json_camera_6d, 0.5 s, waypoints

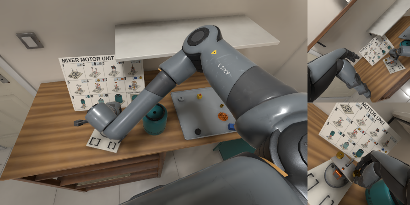R -186 76 647, 0 60 80, -5 -80 60, 15, tips 16 30 122, 25 64 124, 6 59 123, -13 40 64. L -423 -48 164, -1 60 80, -1 80 -60, 96, tips 17 13 122, 29 -106 123, 6 -107 125, -18 -107 121. Base. Head -20 54. Camera 1591, 0 -59 -80
{"right": {"position": [-0.186, 0.076, 0.647], "rotation": [-0.999, 0.041, -0.034, -0.053, -0.801, 0.596], "gripper": 0.015, "thumb": [0.016, 0.030, 0.122], "index": [0.025, 0.064, 0.124], "middle": [0.006, 0.059, 0.123], "ring": [-0.013, 0.040, 0.064]}, "left": {"position": [-0.423, -0.048, 0.164], "rotation": [1.000, 0.012, 0.001, -0.009, 0.803, -0.595], "gripper": 0.096, "thumb": [0.017, 0.013, 0.122], "index": [0.029, -0.106, 0.123], "middle": [0.006, -0.107, 0.125], "ring": [-0.018, -0.107, 0.121]}, "base": [0.000, 0.000, 0.000], "head": [-0.343, 0.935]}

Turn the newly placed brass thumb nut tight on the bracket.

{"right": {"position": [-0.188, 0.074, 0.647], "rotation": [-0.550, -0.672, 0.495, 0.835, -0.446, 0.323], "gripper": 0.000, "thumb": [0.020, 0.049, 0.116], "index": [0.024, 0.053, 0.121], "middle": [0.006, 0.053, 0.120], "ring": [-0.013, 0.040, 0.060]}, "left": {"position": [-0.424, -0.048, 0.166], "rotation": [1.000, 0.011, 0.000, -0.009, 0.803, -0.596], "gripper": 0.096, "thumb": [0.017, 0.013, 0.122], "index": [0.029, -0.106, 0.123], "middle": [0.006, -0.107, 0.125], "ring": [-0.018, -0.107, 0.121]}, "base": [0.000, 0.000, 0.000], "head": [-0.343, 0.935]}
